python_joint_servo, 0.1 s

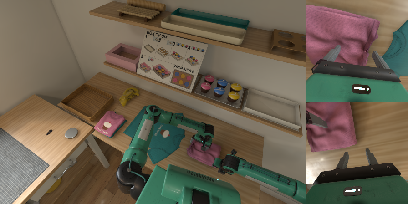R joints 89 43 -106 130 65 -74 91, 452 -138 77, 21 7 -98, 1 -100 -7, 55. L joints 82 18 -98 93 80 -84 -103, 563 20 42, 1 8 -100, 0 100 8, 104. Torso joints 677. Base. Camera -46 64 1091, 58 33 -75, 49 -87 0
right.servo_j([1.550, 0.758, -1.855, 2.274, 1.141, -1.285, 1.596])
right.gripper.move(0.055)
left.servo_j([1.433, 0.313, -1.718, 1.627, 1.396, -1.460, -1.798])
left.gripper.move(0.104)
torso.move(0.677)
base.move(0.000, 0.000, 0.000)

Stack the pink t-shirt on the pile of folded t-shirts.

left.servo_j([1.460, 0.310, -1.691, 1.627, 1.428, -1.492, -1.804])
